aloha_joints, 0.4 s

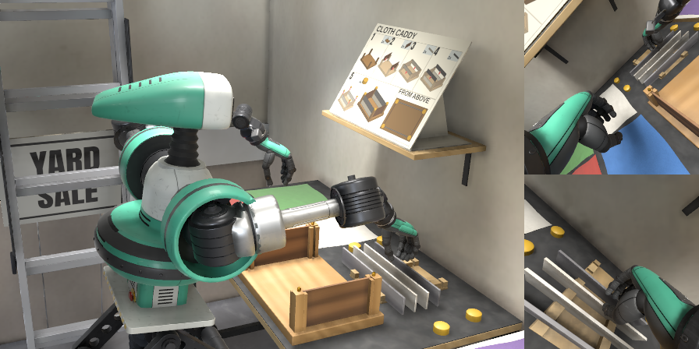R joints 106 9 -118 71 -113 48 -108, 646 23 889, 5 0 -100, 99 11 5, 15, tips 15 31 124, 22 62 126, 3 62 125, -13 62 121, -28 64 109. L joints 92 97 -73 129 83 -65 25, 428 327 1028, 0 1 -100, -98 18 0, 30, tips 15 -25 125, 21 -70 126, 4 -70 125, -13 -69 121, -28 -72 109. Torso joints 241. Base. Camera -305 -1227 1660, 38 86 -34, 92 -40 2
[1.608, 1.685, -1.269, 2.258, 1.447, -1.137, 0.441, 0.31, 0.015, -0.025, 0.125, 0.021, -0.070, 0.126, 0.004, -0.070, 0.125, -0.013, -0.069, 0.121, -0.028, -0.072, 0.109, 1.855, 0.161, -2.063, 1.235, -1.971, 0.844, -1.881, 0.16, 0.015, 0.031, 0.124, 0.022, 0.062, 0.126, 0.003, 0.062, 0.125, -0.013, 0.062, 0.121, -0.028, 0.064, 0.109, 0.241, 0.000, 0.000, 0.000]

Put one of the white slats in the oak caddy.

[1.607, 1.684, -1.269, 2.258, 1.447, -1.137, 0.441, 0.32, 0.015, -0.025, 0.125, 0.021, -0.070, 0.126, 0.004, -0.070, 0.125, -0.012, -0.069, 0.121, -0.028, -0.071, 0.109, 1.849, 0.159, -2.065, 1.232, -1.978, 0.841, -1.873, 0.16, 0.015, 0.031, 0.124, 0.022, 0.062, 0.126, 0.004, 0.062, 0.125, -0.013, 0.062, 0.121, -0.028, 0.064, 0.109, 0.241, 0.000, 0.000, 0.000]
